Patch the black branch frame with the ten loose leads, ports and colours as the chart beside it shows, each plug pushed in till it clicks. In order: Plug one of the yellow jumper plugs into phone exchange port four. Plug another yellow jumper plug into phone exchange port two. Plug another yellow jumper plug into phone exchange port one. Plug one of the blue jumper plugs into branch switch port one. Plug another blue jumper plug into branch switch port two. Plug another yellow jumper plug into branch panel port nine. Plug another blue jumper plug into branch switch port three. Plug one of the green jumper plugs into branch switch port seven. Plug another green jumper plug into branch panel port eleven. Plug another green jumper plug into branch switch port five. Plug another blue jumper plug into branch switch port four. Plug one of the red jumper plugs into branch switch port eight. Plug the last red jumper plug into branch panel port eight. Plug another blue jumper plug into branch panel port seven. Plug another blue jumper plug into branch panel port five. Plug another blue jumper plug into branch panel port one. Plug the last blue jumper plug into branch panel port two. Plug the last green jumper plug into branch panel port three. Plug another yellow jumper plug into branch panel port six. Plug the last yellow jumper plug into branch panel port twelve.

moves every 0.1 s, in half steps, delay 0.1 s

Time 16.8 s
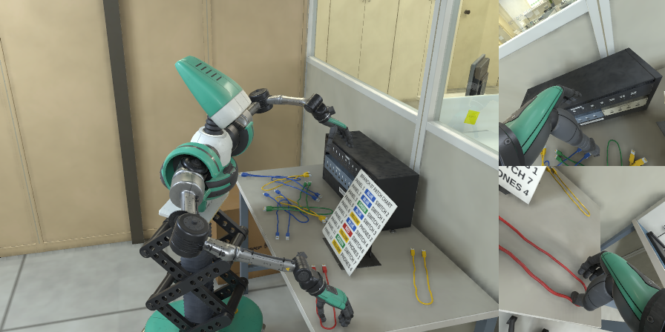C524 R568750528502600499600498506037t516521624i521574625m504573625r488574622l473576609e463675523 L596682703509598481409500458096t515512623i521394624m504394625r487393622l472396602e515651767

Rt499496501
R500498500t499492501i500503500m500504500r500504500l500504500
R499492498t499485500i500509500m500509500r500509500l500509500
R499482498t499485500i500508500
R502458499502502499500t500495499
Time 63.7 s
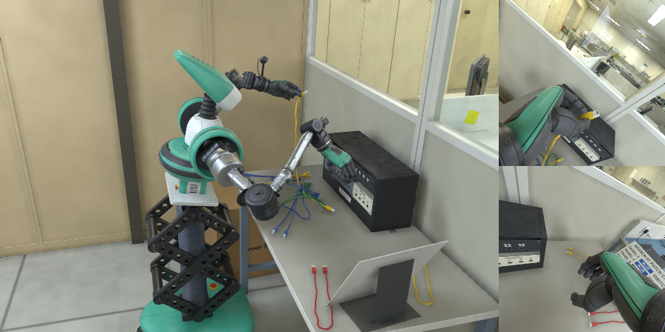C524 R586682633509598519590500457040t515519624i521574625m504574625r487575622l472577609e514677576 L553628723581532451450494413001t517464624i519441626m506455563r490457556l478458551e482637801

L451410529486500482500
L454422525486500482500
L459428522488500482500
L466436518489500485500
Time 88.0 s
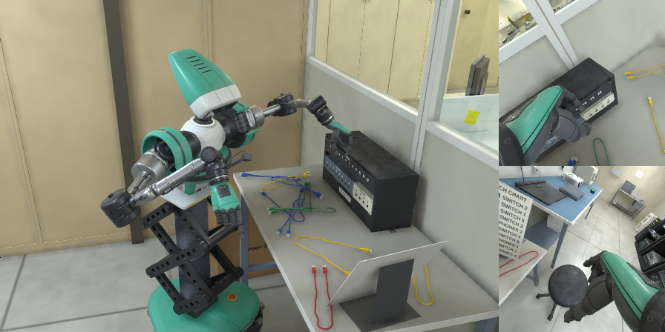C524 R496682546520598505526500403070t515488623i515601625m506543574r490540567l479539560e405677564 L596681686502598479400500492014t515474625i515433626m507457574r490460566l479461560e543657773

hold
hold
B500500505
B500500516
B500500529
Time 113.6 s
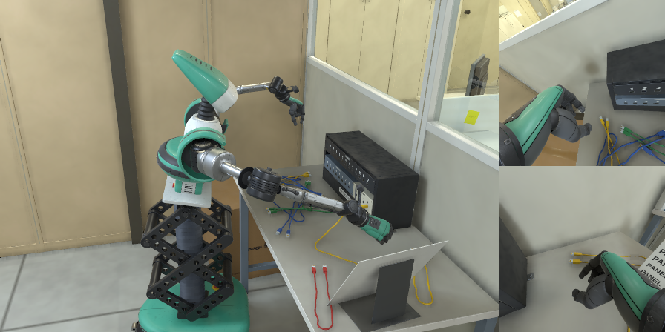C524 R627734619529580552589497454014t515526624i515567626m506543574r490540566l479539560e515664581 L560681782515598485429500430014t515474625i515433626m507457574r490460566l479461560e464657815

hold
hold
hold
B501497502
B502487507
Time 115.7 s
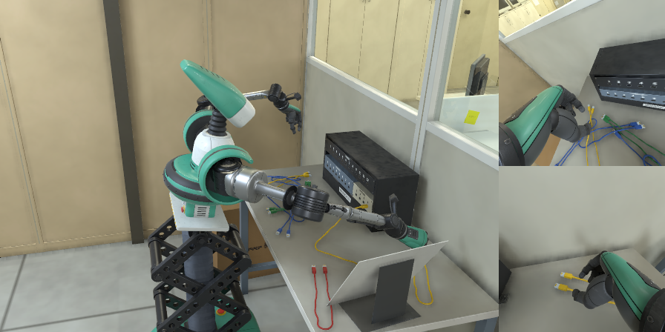C524 R651734605519580557596497472014t515526624i515567626m506543574r490540566l479539560e548664549 L556681754517598488443500418014t515474625i515433626m507457574r490460566l479461560e456657769

hold
hold
R499502504
R500506506
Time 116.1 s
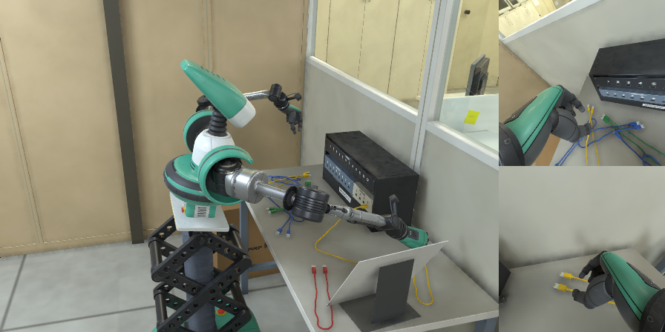C524 R651734605519580557596497472014t515526624i515567626m506543574r490540566l479539560e548664548 L556681754517598488442500418014t515474625i515433626m507457574r490460566l479461560e456657769

R501514513
R502518517
R502520517
R504520518
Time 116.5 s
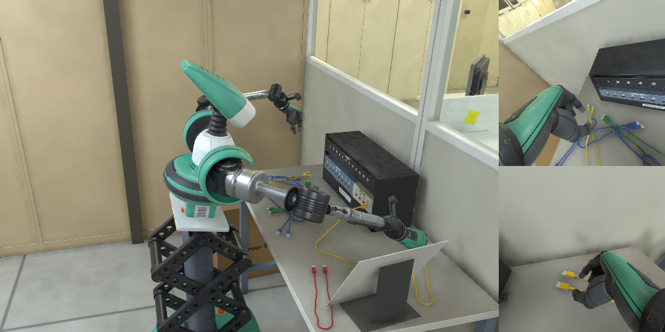C524 R651736607519580557596497472014t515526624i515567626m506543574r490540566l479539560e549666550 L556681754517598488442500418014t515474625i515433626m507457574r490460566l479461560e456657769

R503516513
R504510507
hold
hold
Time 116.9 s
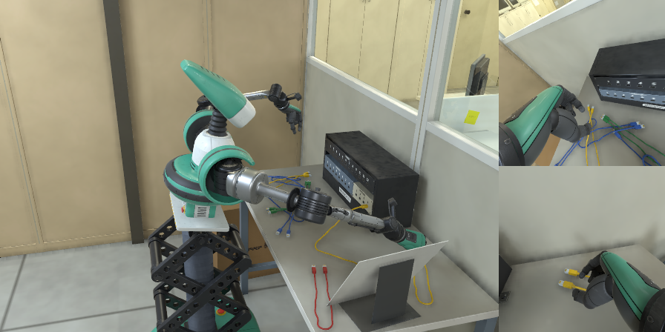C524 R652740610519580557596497472014t515526624i515567626m506543574r490540566l479539560e551668553 L556681754517598488442500418014t515474625i515433626m507457574r490460566l479461560e456657769

hold
hold
R505506505502498499500
R509514513505496497500
R515524521507494498500
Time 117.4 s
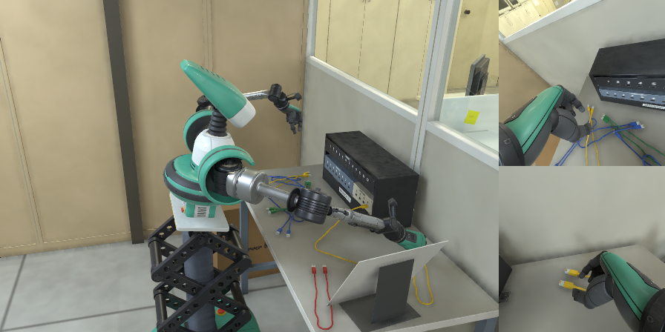C524 R653740611519580557596497473014t515526624i515567626m506543574r490540566l479539560e551668553 L556681754517598488442500418014t515474625i515433626m507457574r490460566l479461560e456657769

R518530526507494498500t500503500i500496500
R517530523505496497500t500505500i500494500e514522539
R510530517i500494500e508532525
R506524508t500504500i501493500e502530515
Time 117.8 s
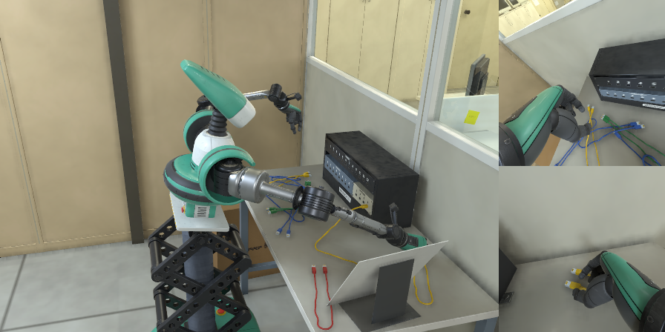C524 R656746616518577562597496476010t515529624i515564626m506543574r490540566l479539560e555671561 L556681754517598488442500418014t515474625i515433626m507457574r490460566l479461560e456657769

R503518503t500504500i501494500e501522511
R503508503t500504500i500497500e499514504
R501506502t500503499i500495498e498512501
R500506500t501512496i502486495m500500498r500500498l500500498
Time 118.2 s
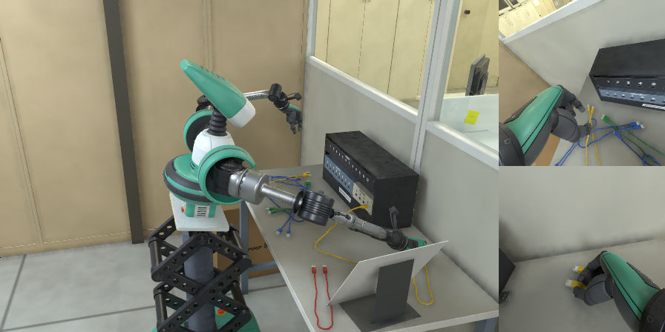C524 R656750617518576562597496476003t515532625i516558626m506543574r490540566l479539560e555676563 L556681754517598488442500418014t515474625i515433626m507457574r490460566l479461560e456657769

R500504500t502520492i504478490m500500497r500500497
Rt501517494i503483493m500500497l501500497
Rt501513496i502486495m500500497r500500497
R500502500t501515495i501484493m500500497r500500497l501500498
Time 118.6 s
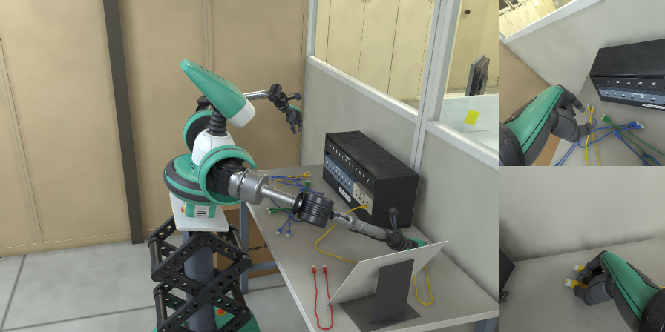C524 R656750617518576562597496476001t516534624i518557626m506543571r490540563l479539557e555677563 L556681754517598488442500418014t515474625i515433626m507457574r490460566l479461560e456657769

Rt501518494i502481492m500500497l500500498
R500500500t502521492i503477490m500500497r500500497l500500498
R500494500t502522491m500500497l500500498
R501482498i504477489m500500497r500501497l500501498
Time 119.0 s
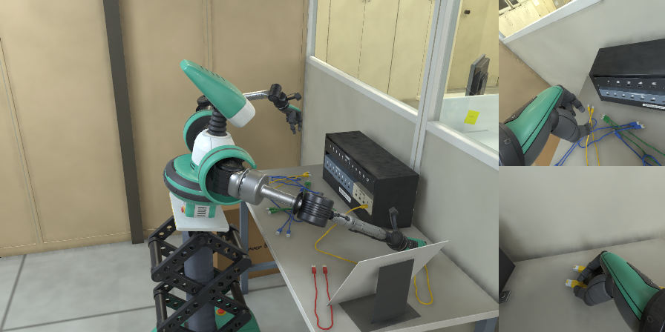C524 R656750617518576562597496476001t515534624i516557625m507543568r490540560l479540555e555677563 L556681754517598488442500418014t515474625i515433626m507457574r490460566l479461560e456657769

R501456498t502519493i504480491m500500497l500501498
R500430500500502500500t501511497i501487495r500501498l500501498
R499398502500504500500t502509497i501490496m500501498
R498374501500506500500r499501499l500501499e486440461
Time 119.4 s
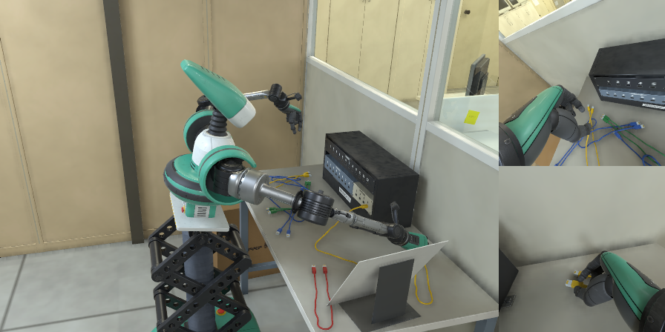C524 R657742617519577562597496475002t514533624i516556625m507543564r490541558l479541552e554673560 L556681754517598488442500418014t515474625i515433626m507457574r490460566l479461560e456657769

R498352501500508500500t502513496i502488495m500501499e481432462
R498340501500510500500t502516495i502485494r499501499e483430471
R495332505500512500500t503518494i503483493r500501499e485434479
R490330506500514500500t503520493i503481492e485440486
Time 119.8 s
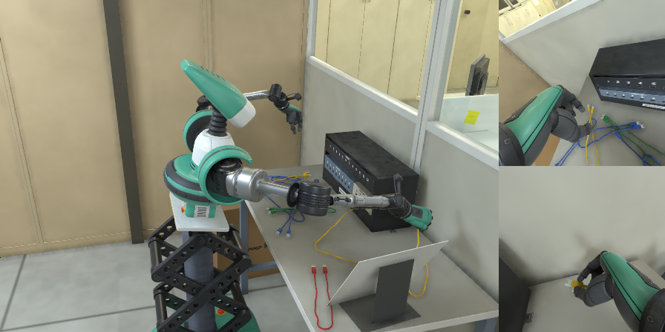C524 R657714617523576560595496470003t515533624i516556625m507545563r490542556l478542551e551660552 L556681754517598488442500418014t515474625i515433626m507457574r490460566l479461560e456657769

R485332510499516502500t503522492i504479491e485438494
R480332513499518502500t503523491i504478490r500501500e486434505
R476332519500520500500
R473332522500522500500
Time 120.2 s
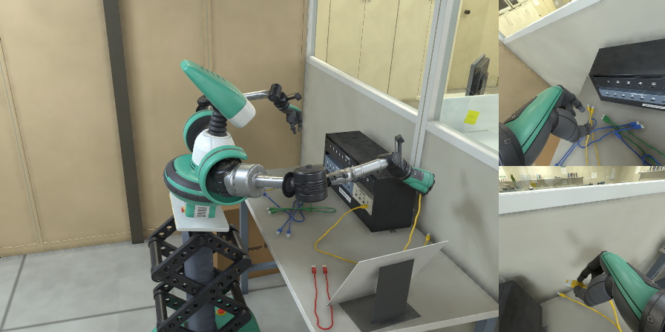C524 R654679618529577557591496459002t515533624i516556625m507545563r490543556l478542551e547647551 L556681754517598488442500418014t515474625i515433626m507457574r490460566l479461560e456657769

R472334521499522502500
R470332521499522502500
R469332523500524500500e492422562
R467334524500528500500
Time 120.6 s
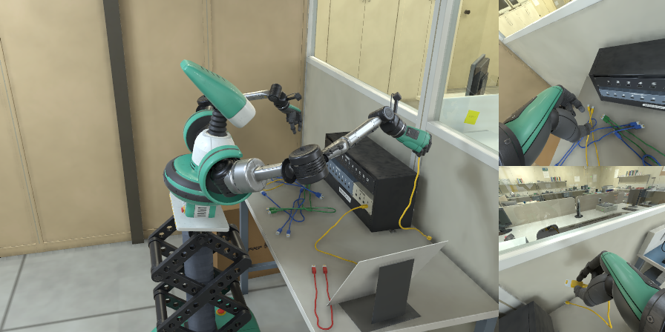C524 R649645622538576552583496445002t515534623i518556625m507545563r490543556l478542551e546634557 L556681754517598488442500418014t515474625i515433626m507457574r490460566l479461560e456657769

R462350527498534499500t504519494i502481492
R457376530498538499500t504516494i501483493
R450422532498540499500t505519493i500480491
R441470534500538500500t506521492i499478489
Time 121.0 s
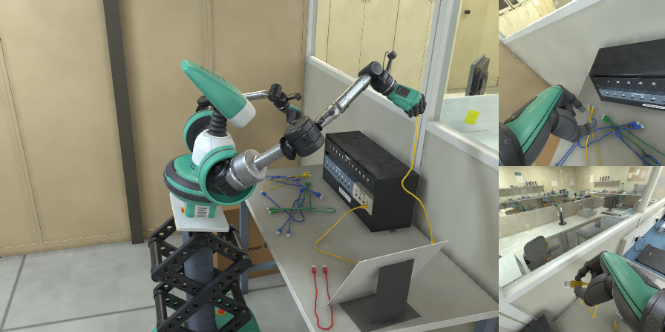C524 R641615627549576542569496428001t514534623i522556626m507545563r490543556l478542551e543619573 L556681754517598488442500418014t515474625i515433626m507457574r490460566l479461560e456657769

R433522534500532500500t506522492i503477490
R425560532499524502500i504478490
R420584528499518502500t502523491
R418592528499512502500
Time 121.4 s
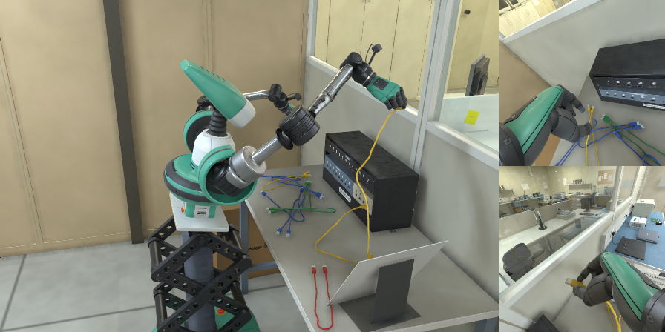C524 R628616633557576530550496414002t518534624i517556625m507545563r490543556l478542551e540614577 L556681754517598488442500418014t515474625i515433626m507457574r490460566l479461560e456657769

R418598528499510502500e497502479
R421604526499510504500
R423610525499510504500
R427616524499510504500
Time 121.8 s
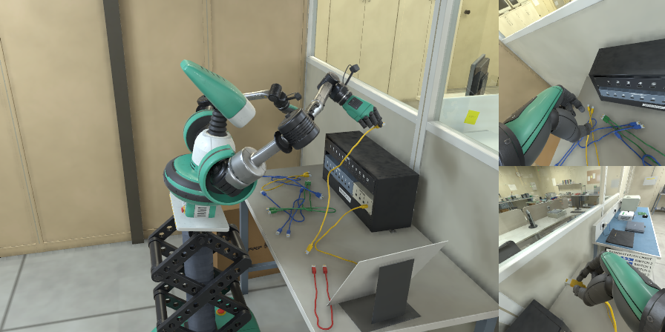C524 R611635638560576525543495410002t517534624i518557625m507545563r490543556l478542551e540615572 L556681754517598488442500418014t515474625i515433626m507457574r490460566l479461560e456657769

R430616523499510504500
R431616525501508504500
R436616529501508502500e516508541
R447614536499510502500e510498563
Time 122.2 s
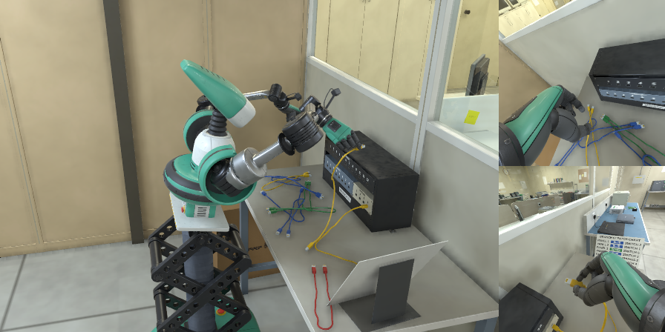C524 R597658643561576520536496407002t517534624i518557625m507545563r490543556l478542551e543618574 L556681754517598488442500418014t515474625i515433626m507457574r490460566l479461560e456657769

R464608548499510502500e515506583
R484606562499508504500e520520596
R501604573499508502500e521536607
R514604580499508502500e520554611
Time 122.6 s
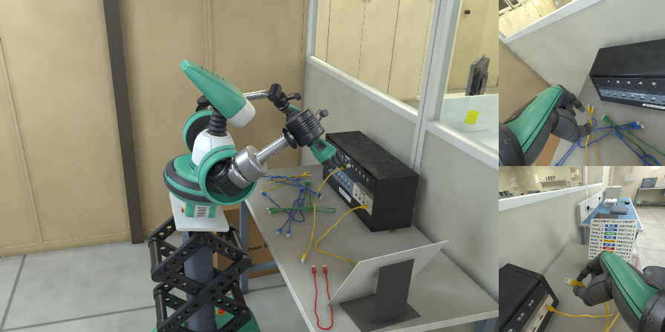C524 R589681652562577516530496405002t517534624i518557625m507545563r490543556l478542551e547620591 L556681754517598488443500418014t515474625i515433626m507457574r490460566l479461560e456657769

R519602584500508500500e522576605
R522600582502508501500e522598595
R524594575502506501500e522616574 Le498498499
R527590563500506500500e516626558
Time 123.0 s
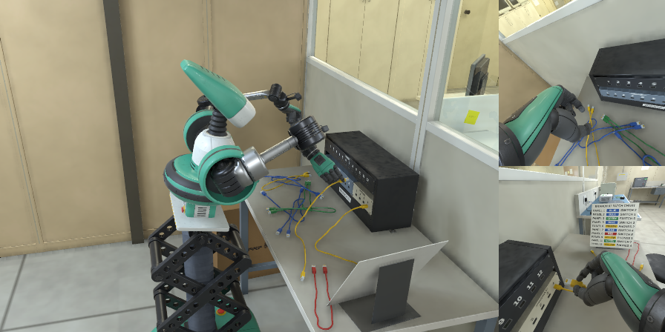C524 R593703669563577511523495403002t517534624i518557625m507545563r490543556l478542551e551635613 L556681754517598488442500418014t515474625i515433626m507457574r490460566l479461560e456657769

R533584546501504498500e507616543
R541572532501504498500e498596531
R543558518e495574517
R537550508e495562509
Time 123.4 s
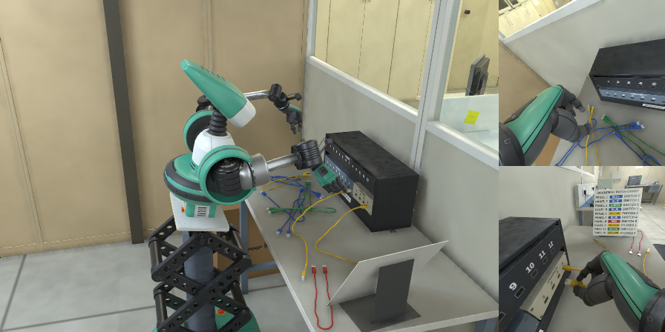C524 R599720680563577508518495402002t516534624i518557625m507545563r490543556l478542551e552658623 L556681754517598488442500418014t515474625i515433626m507457574r490460566l479461560e456657769

R531532502502500499500e497542503
R521520499e499528504
R511510499500500500500t504519493i502480491
Rt503512496i500487495r500500499l500500499
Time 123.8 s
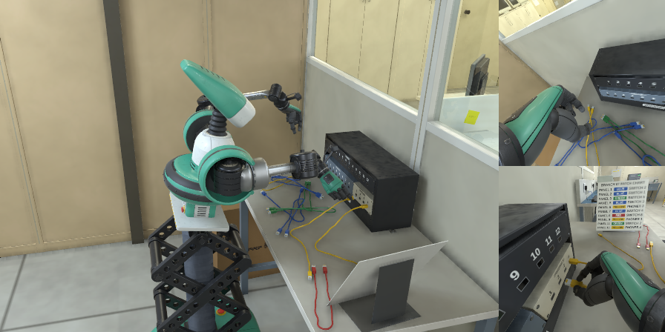C524 R606728681563577508517496402002t516534624i518557625m507545563r490543556l478542551e551668625 L556681754517598488442500418014t515474625i515433626m507457574r490460566l479461560e456657769

Rt502509497i500490496
hold
Ri502490497
R502498501499500502500
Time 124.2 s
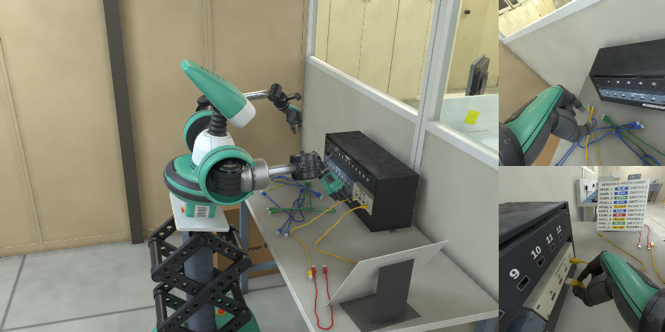C524 R606729681563577508518496402003t517533624i516557625m507545563r490543555l478542550e551669625 L556681754517598488442500418014t515474625i515433626m507457574r490460566l479461560e456657769

R506496502498498508500
R508496502494496513500e498506499
R510496501493494517500e499510502
R508498500494496515500e498508501
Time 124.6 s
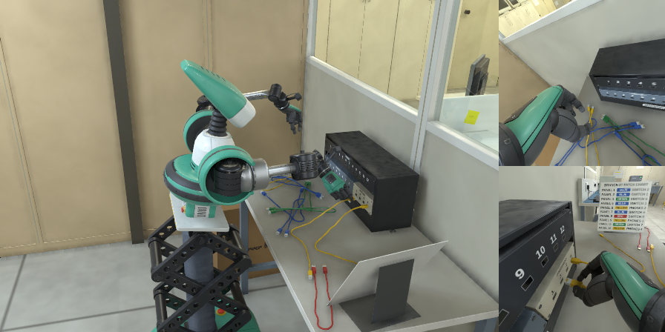C524 R607728681559580508519495402003t517533624i516557626m507545563r490543555l478542550e551669626 L556681754517598488442500418014t515474625i515433626m507457574r490460566l479461560e456657769

Re499504502
R500498500499498502500
Rt500509498i501489496
R501498498500500500500
